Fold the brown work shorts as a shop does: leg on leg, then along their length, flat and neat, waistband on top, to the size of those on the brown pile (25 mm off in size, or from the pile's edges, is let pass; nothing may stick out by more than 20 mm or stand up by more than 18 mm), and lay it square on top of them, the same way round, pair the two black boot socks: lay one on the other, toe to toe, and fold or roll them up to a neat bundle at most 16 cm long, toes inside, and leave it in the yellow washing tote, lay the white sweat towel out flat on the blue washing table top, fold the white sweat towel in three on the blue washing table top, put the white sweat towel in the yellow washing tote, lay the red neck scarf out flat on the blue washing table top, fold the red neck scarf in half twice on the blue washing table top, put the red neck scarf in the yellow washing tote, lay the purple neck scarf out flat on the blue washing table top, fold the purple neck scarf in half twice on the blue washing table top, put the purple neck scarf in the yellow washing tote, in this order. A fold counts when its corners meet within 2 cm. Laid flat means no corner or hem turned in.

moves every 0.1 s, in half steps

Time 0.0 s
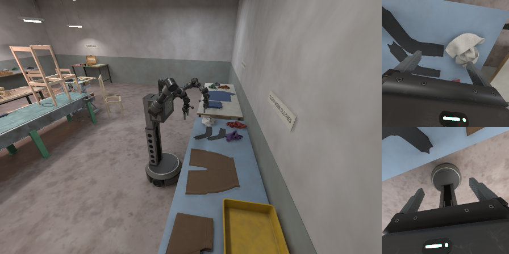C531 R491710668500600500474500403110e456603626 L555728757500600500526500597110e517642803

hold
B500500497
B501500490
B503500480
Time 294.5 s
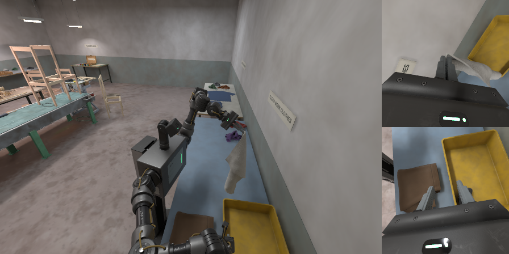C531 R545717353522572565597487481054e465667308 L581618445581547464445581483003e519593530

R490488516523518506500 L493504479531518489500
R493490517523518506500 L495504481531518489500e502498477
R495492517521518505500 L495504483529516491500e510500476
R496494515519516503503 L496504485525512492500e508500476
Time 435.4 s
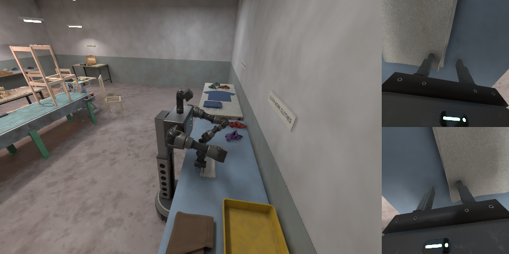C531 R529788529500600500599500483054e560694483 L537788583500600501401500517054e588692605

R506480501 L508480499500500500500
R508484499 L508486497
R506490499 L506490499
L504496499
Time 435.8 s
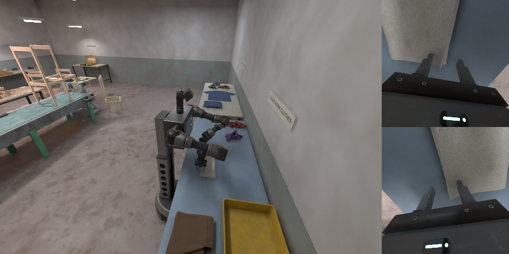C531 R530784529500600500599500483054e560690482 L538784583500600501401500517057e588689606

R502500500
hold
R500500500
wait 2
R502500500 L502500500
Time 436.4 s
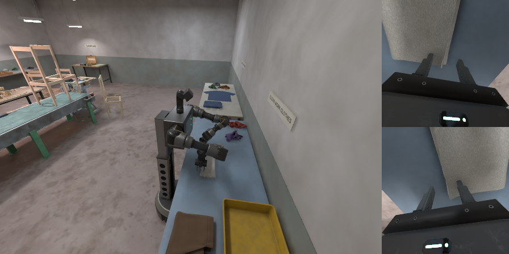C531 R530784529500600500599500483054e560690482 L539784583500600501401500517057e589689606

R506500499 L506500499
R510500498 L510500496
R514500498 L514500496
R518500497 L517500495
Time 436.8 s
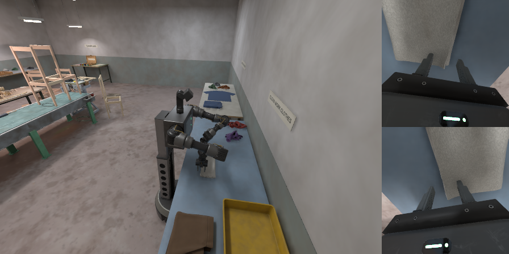C531 R532784528500600500599500483054e560690481 L541784582500600501401500517057e589688607

R522500497 L524500496
R523500494 L528500496
R527500494 L529502493
R527502494 L529504493
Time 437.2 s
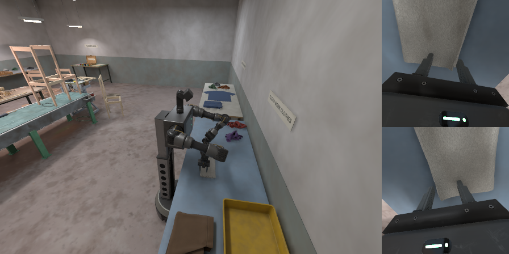C531 R538784527500600500599500483054e560688478 L547785581500600501401500517057e590687611

R524508496 L523508494
R514516498 L516514497
R506518499 L508518499
R504516499 L504518501
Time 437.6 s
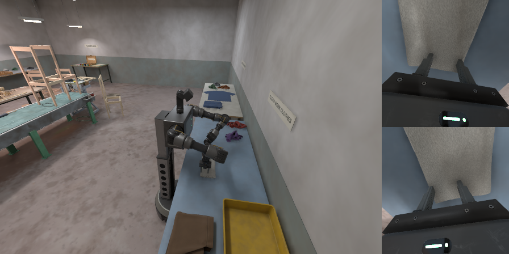C531 R540787527500600500599500483054e559690476 L550788580500600501401500517057e591688614

R502512500 L502512500
R500508500 L502508500
R500504500 L500504500500500500497
L500502500500500500509
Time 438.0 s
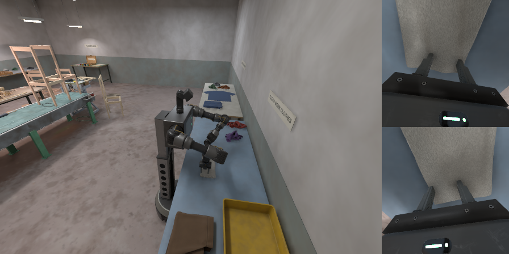C531 R541789527500600500599500483054e558691475 L550789580500600501401500517054e590689614

hold
hold
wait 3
R500502500 L500502500
R500504500 L500504500
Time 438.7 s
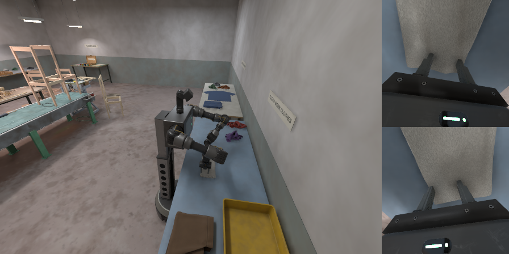C531 R541789527500600500599500483054e558691475 L550789580500600501401500517056e590689614

hold
R500504500 L500504500
R500504500
R500504500 L500504500
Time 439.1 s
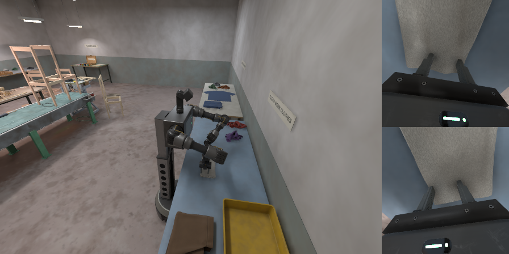C531 R541790527500600500599500483054e558692475 L550789580500600501401500517056e590690614

R500504500 L500504500
hold
hold
R500504500500500502495 L500504500500500500493
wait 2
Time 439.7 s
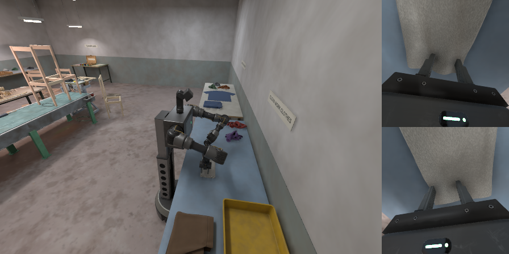C531 R541790527500600500599500483050e558692475 L550790580500600501401500517050e590690614

R500504500500500500500 L500506500
R500504500500500500497
hold
R500506500500500500495 L500504500500500500493
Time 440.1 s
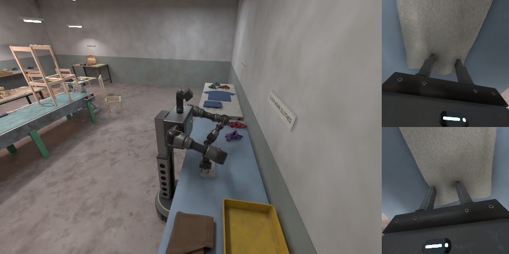C531 R541790527500600500599500483043e558692475 L550790580500600501401500517044e590690614

hold
R498504500500500502497
L500506500500500500497
R500506500500500500494 L500506500500500502492
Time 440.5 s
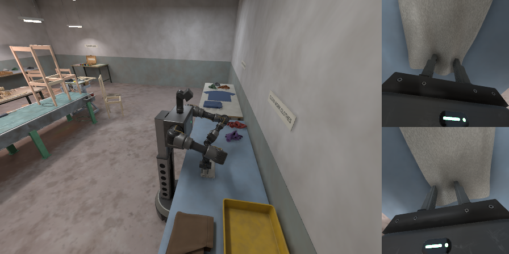C531 R541790527500600500599500483036e558692475 L550790580500600501401500517036e590690614

hold
R500506500500500500492 L498506500500500500492
R500504500500500502500
hold
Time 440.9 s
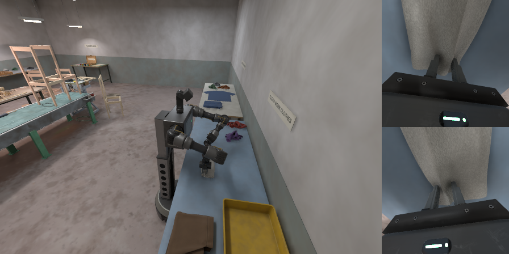C531 R541790527500600500599500483029e558692475 L550790580500600501401500517029e590690614

R500506498
R500506498500500500492 L500504502500500502492
hold
R498506500500500502490 L500506502500500500490
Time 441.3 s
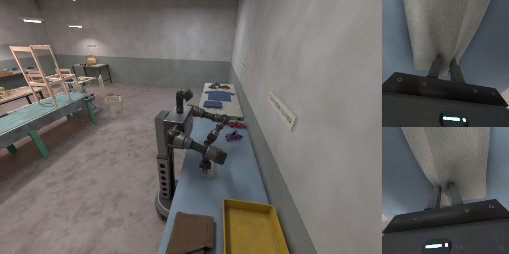C531 R541790527500600500599500483017e558692475 L550790580500600501401500517020e590690615

hold
R500504498500500500492 L498506502500500500490
hold
R502506498498500500495 L498506502500500502491
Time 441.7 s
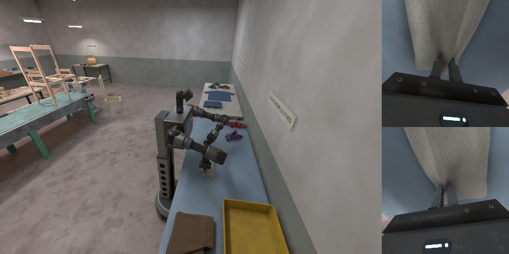C531 R540790527500600501599500483008e558692475 L550790580500600500401500517017e590690615

R502506498498500500495 L500506502500500502491
L500506502502500502492
R502506498
L500506502500500500500
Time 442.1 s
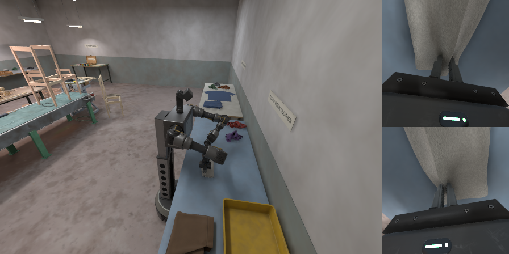C531 R540790527500600500599500483008e558692475 L550790580500600501401500517017e590690615

hold
hold
hold
hold
R502506498500500502508
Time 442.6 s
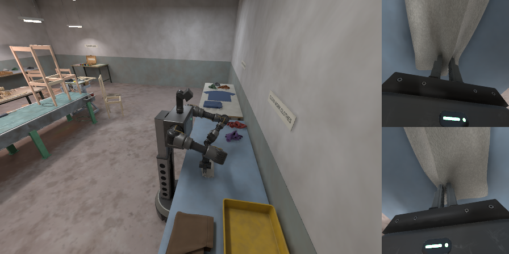C531 R540790527500600500599500483008e558692475 L550790580500600500401500517017e590690615

hold
R502504498498498500518
hold
hold
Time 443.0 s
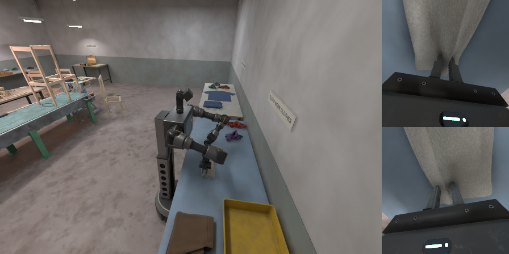C531 R540790527500600500599500484025e558692476 L550790580500600500401500517017e590690615

R502506500
R502506500500500500511
hold
hold
hold
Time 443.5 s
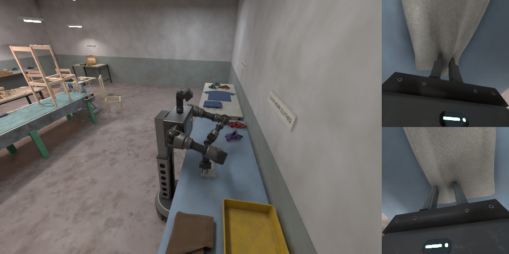C531 R540790527500600500599500484035e558692476 L550790580500600500401500517017e590690615

R502504498500500500511
hold
hold
R502506500
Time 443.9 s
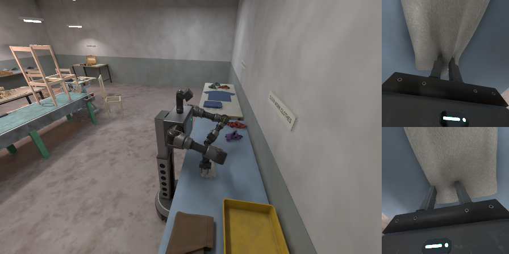C531 R540790527500600500599500484045e558692475 L550790580500600500401500517017e590690615

R502506500500500500510
hold
hold
hold
R504504497498500500507
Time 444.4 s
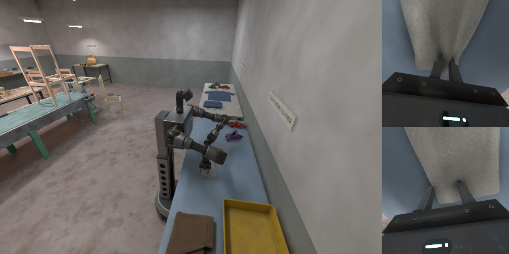C531 R540790527500600500599500484055e558693475 L550790580500600500401500517017e590690615

R506504497498500498500
R510504496499500496507
R510504496
R508504497500502500504
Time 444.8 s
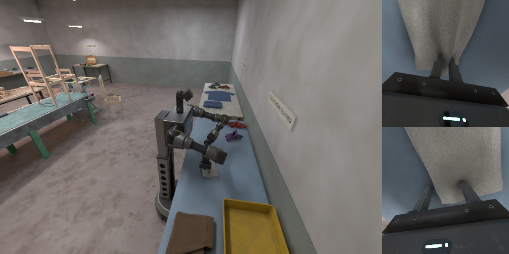C531 R541790527502600500599498484068e558692475 L550790580500600500401500517017e590690615

R508504497
R508504497
R506504497498500500500
hold
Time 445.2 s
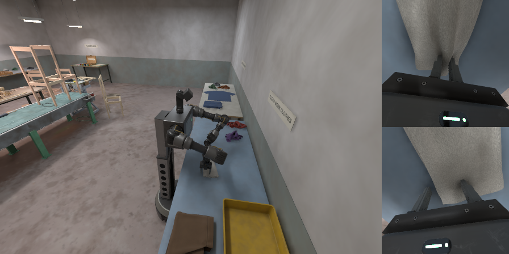C531 R542790527502600500599498484072e558692475 L550790580500600500401500517017e590690615

hold
R502504498
R502506498499502496500
R502508498499502492500
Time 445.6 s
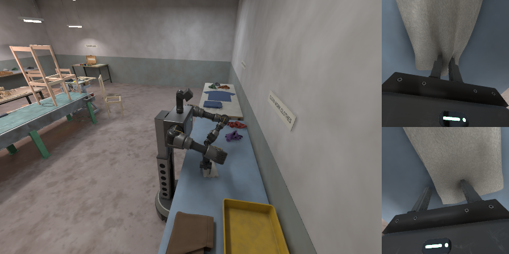C531 R542790527504600500599496483072e558693476 L550790580500600500401500517017e590690615

R502508498496500490500
R504506497497500492494
R506506497497502494500
R506506497500502498488
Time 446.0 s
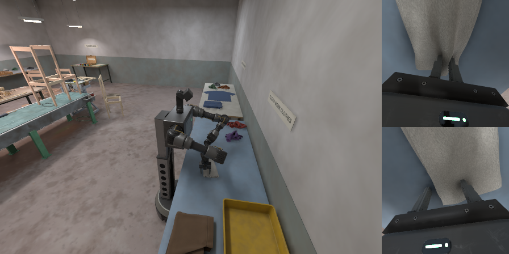C531 R543791527510599498598490483066e559694478 L550790580500600500401500517017e590690615

R506504497500500500500
R505504495500500500493
R508506497498500498500
R508506497498500498493
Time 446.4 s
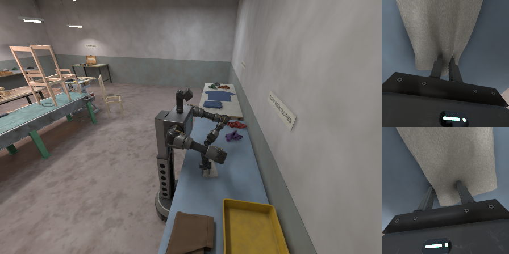C531 R544791526512599498598488483052e559694478 L550790580500600500401500517017e590690615

R510504496499500496500
R508506497499500496493
R510506496499502496500
R508504497497502496493
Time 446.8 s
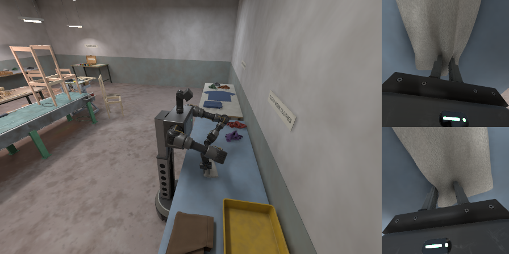C531 R546791526515599498597485483039e559694479 L550790580500600500401500517017e590690615

R509504494497500494500
R507506495497500494493
R509506494499500492500
R509506494499500492493
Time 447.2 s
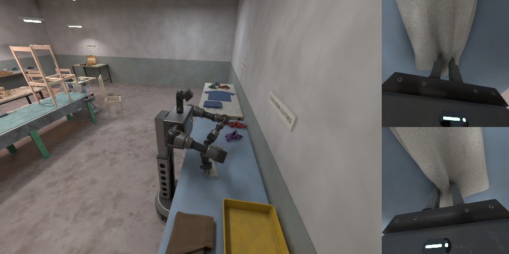C531 R548791526520598497596479483026e559694480 L550790580500600500401500517017e590690615

R509504494496500488500
R507504495496500488490
R506506497497500492490
R503506495498500498493
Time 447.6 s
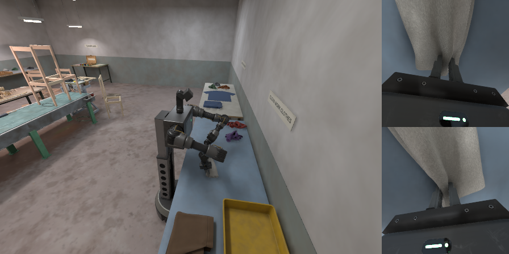C531 R549791526527596495595472484016e560695483 L550790580500600500401500517017e590690615

hold
R503506495500502500492
R503506495500502500492
R503506495498500500493
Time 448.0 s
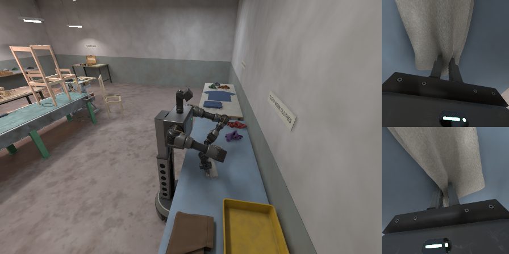C531 R549791526528596496595472483014e560695483 L550790580500600500401500517017e590690615

R503506495498500500493
R503506495498500500493
hold
hold
R501502496 L500504502502500500500
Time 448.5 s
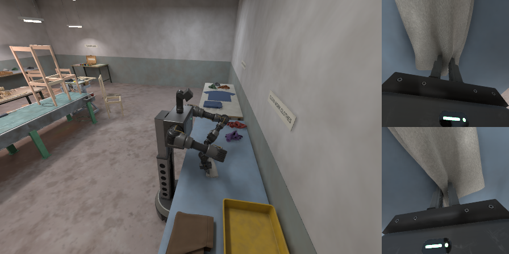C531 R549791526528596495595472484014e560695484 L550790580500600500401500517017e590690615

R503498495 L502500502
R503492495 L504492501502500498500
R503484495500502502500 L508484499499500494500
R503474495 L512474498499502492500
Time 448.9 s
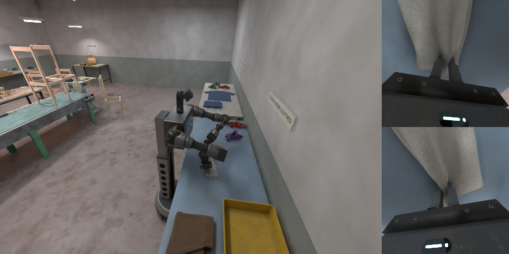C531 R549789525527596495595473484012e560693483 L551788580502600500401502516017e591688614

R504466497501500504500 L514466498498502490500
R506458499e512444512 L518460497500502490500
R508450499498502502500e516426526 L524454498500502490500
R512446502e512430522 L528452500498502490500
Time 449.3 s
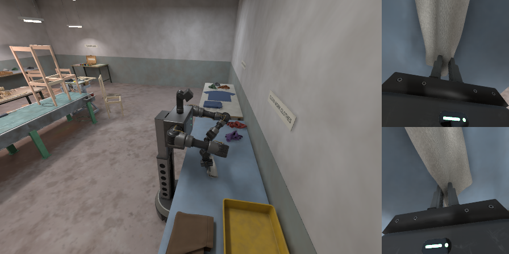C531 R550780525525597495595474483012e563682485 L555780579509600499402509518017e591681611

R515446504e507436509 L533452503498502490500
R517448505500502500500e507442503 L535454503498502490500
R519448503500504500500 L535454501498502490500
R520446501 L536454498498502490500
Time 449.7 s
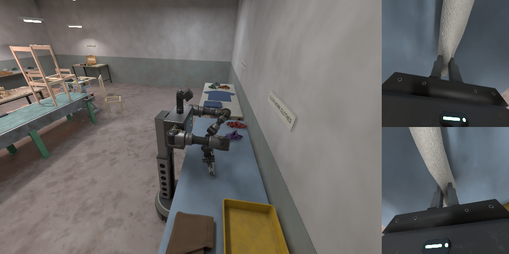C531 R554769526525597495595474482012e564670486 L562770579515599497403516519017e592670613

R522446500500502500500 L536452496498502490500
R522448499 L534452495499502492500
R521450495500502498500 L533452493499500494500
R523450494e491436491 L531452493499500496500
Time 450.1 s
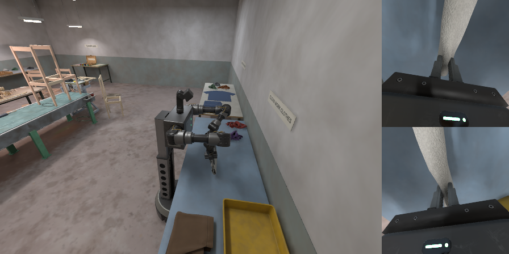C531 R558758525525597494595474481012e563659483 L569760578521598496404521519016e592660616

R527450494e487426494 L533452491499502496500
R529450493500502500500e484432488 L533452491499502494500
R529452491 L533454493
R529454491500502498500 L531454491499500496500
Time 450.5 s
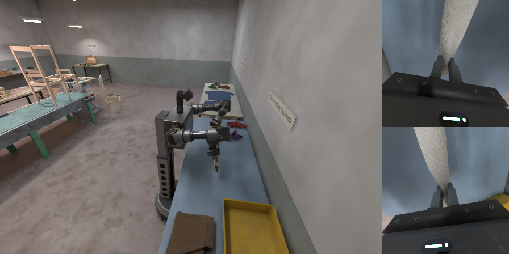C531 R564748524525597494594474480012e560646481 L576750576524597495405524520016e592651619

R531456491 L531454491499500496500
R529462491 L527460494499500496500e492464513
R525468492 L523466494499502496500e491468509
R521474495 L519474495e493474507
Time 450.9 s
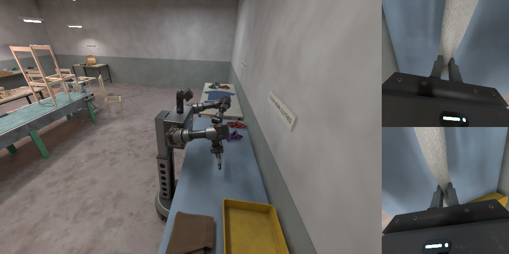C531 R570740522526596494594473480012e556639477 L581742575526596495406526521016e590644623

R515480496500502498500 L514480496500500498500
R512486496 L510486496
R508492499 L506490499
hold
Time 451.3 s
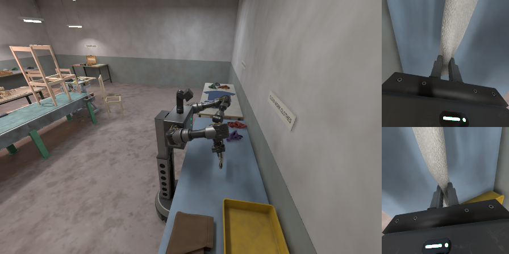C531 R573737522527596493594472479012e555637476 L584738574526596495406527521016e589641624

R500498500
L500500500
hold
hold
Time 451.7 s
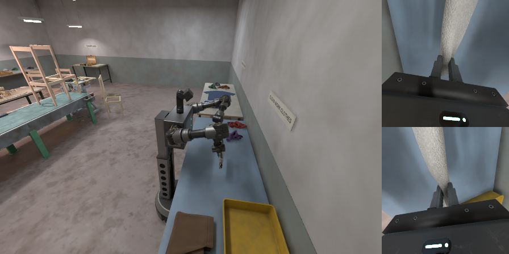C531 R573736522527596493594472479012e555637476 L584738574526596495406527521016e589641624

hold
L500500500
hold
hold
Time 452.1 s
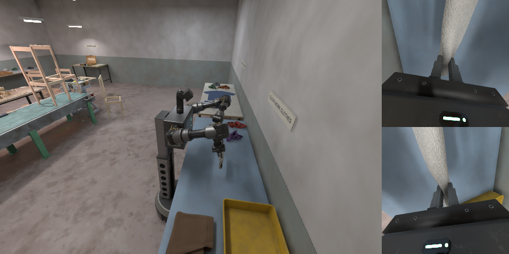C531 R573736522527596493594472479012e555637476 L584738574526596495406527521016e589641624

B500500499
B499500495
B498500488
B496500480
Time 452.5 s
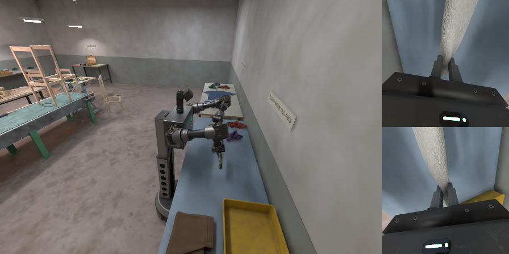C531 R572737520527596493594472478012e553637474 L584738572526596494406527522016e590641622

B495500473
R497500496 L497498496 B493500467
B492500460
R498500498502502500500 B491500454
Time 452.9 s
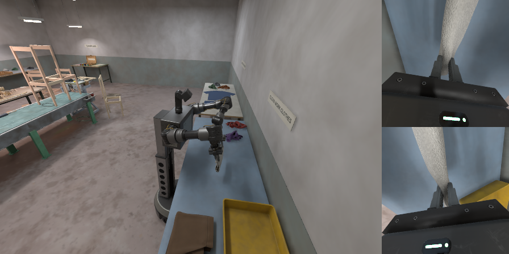C531 R564737511526596490591472469012e541637467 L580738562526596492409527531016e591641611

B490500447
B489501442
L498500498 B488501437
R498498498 B487501433
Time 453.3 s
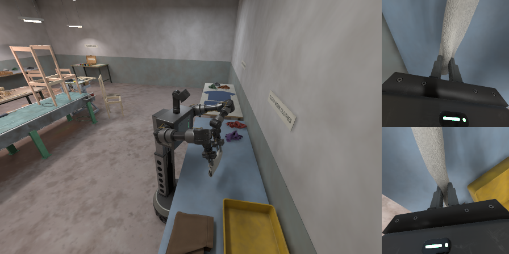C531 R547737497524596487584473453012e517637457 L573738544524596487415527546016e592641590

L498500500500502498500 B486501430
B485501426
B485501423
B485501420
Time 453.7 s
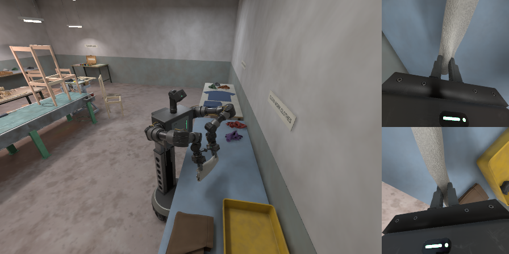C531 R523737483520596482572473436012e484637451 L558738523521596482428528564016e587641564

L500498500 B484501418
B483501416
B483501414
L498498502500500500500 B484501415
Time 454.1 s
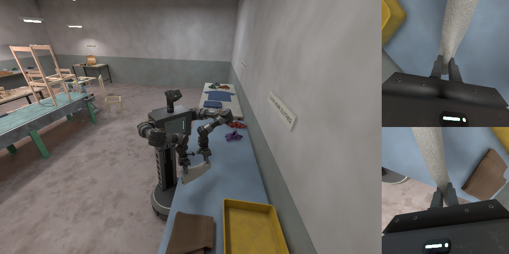C531 R493737474515596477554472420012e448637453 L537738505516596477446528580016e575641537

B484502414
L500500500 B484502416
B484501419
B484501422
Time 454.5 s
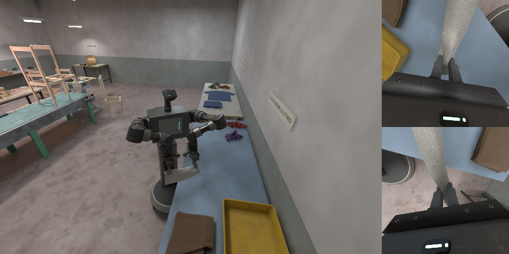C531 R460737473509596474532473409012e412637464 L511738491510596474468527591016e556641514

B485501425
L502500502500500500493 B486501427
L500500502500500500493 B487501430
L500500500500500500493 B487501436
